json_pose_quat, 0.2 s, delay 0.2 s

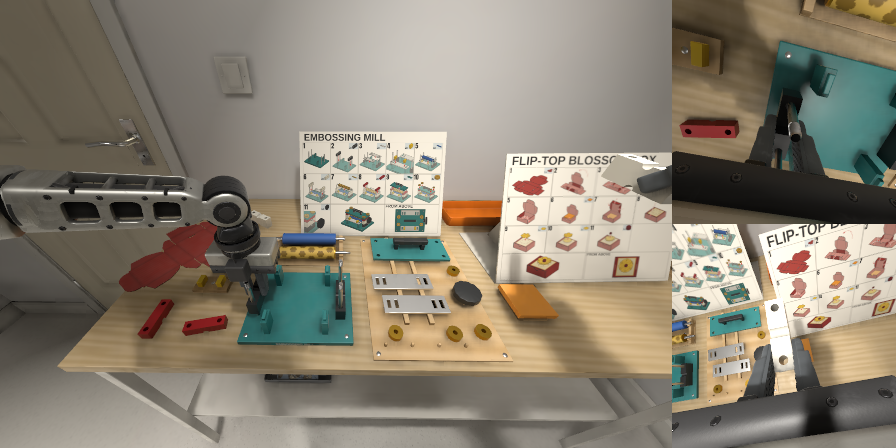R 368 -394 316, 63 0 -78, 0 -100 0, 20. L 412 161 55, 1 0 -100, -1 -100 0, 19. Base. Head 0 37. Camera 127 0 437, 80 0 -61, 0 -100 0
{"right": {"position": [0.368, -0.394, 0.316], "rotation": [0.000, 0.942, -0.001, 0.334], "gripper": 0.020}, "left": {"position": [0.412, 0.161, 0.055], "rotation": [0.001, 1.000, -0.006, 0.004], "gripper": 0.019}, "base": [0.000, 0.000, 0.000], "head": [-0.001, 0.650]}

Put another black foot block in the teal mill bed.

{"right": {"gripper": 0.000}, "left": {"position": [0.411, 0.161, 0.038], "gripper": 0.000}, "head": [-0.004, 0.651]}
